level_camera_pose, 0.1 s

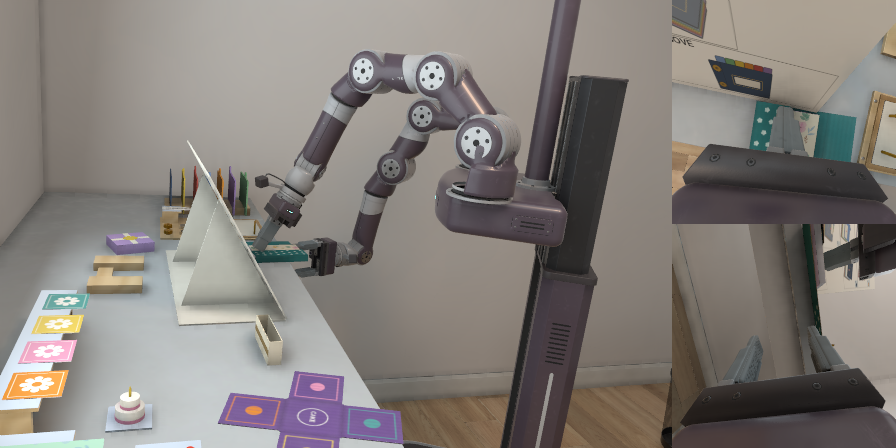R -64 511 1550, -80 0 -60, 0 -100 -1, 64. L -142 426 1392, -46 87 -17, -35 0 94, 0. Base. Camera 1278, 2 25 97, 100 -9 0
R484628637420500440500400499064 L465607598454587483465500594000 B500500500

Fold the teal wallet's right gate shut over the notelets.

R478626637419501441499400499064 L464607598454587483465500594000
